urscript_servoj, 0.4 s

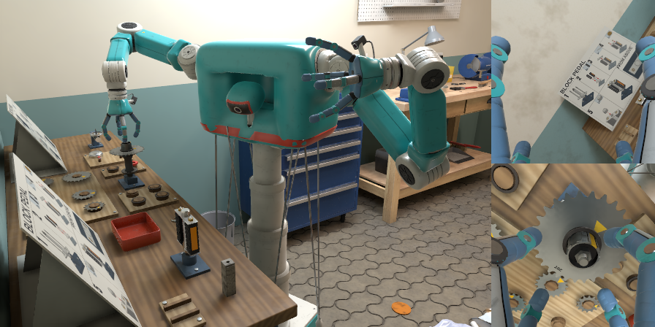R joints 46 106 -57 138 92 -69 -17, 281 -405 1039, 2 0 -100, 44 90 0, 74, tips 0 -44 124, 43 0 124, 0 43 124, -43 0 124. L joints 8 45 43 125 -70 75 -115, 371 368 1286, 63 -78 -7, -78 -63 -5, 126, tips 0 73 123, 73 0 123, 0 -73 123, -73 0 123. Torso joints 542. Base. Camera 1057 740 1397, -74 -58 -34, -61 79 -2
servoj([0.8082, 1.8559, -1.0024, 2.4082, 1.6026, -1.2117, -0.2973]) # right
rq_move(106) # right
set_thumb([0.000, -0.044, 0.124]) # right
set_index([0.043, 0.000, 0.124]) # right
set_middle([0.000, 0.043, 0.124]) # right
set_ring([-0.043, 0.000, 0.124]) # right
servoj([0.1434, 0.7776, 0.7579, 2.1745, -1.2251, 1.3095, -2.0072]) # left
rq_move(0) # left
set_thumb([0.000, 0.073, 0.123]) # left
set_index([0.073, 0.000, 0.123]) # left
set_middle([0.000, -0.073, 0.123]) # left
set_ring([-0.073, 0.000, 0.123]) # left
set_torso([0.542])
set_base([0.000, 0.000, 0.0000])

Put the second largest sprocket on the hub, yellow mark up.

servoj([0.7931, 1.8786, -1.0089, 2.1872, 1.6953, -1.2083, -0.3728]) # right
rq_move(15) # right
set_thumb([0.000, -0.066, 0.123]) # right
set_index([0.066, 0.000, 0.123]) # right
set_middle([0.000, 0.066, 0.123]) # right
set_ring([-0.066, 0.000, 0.123]) # right
set_base([0.000, 0.000, 0.0001])
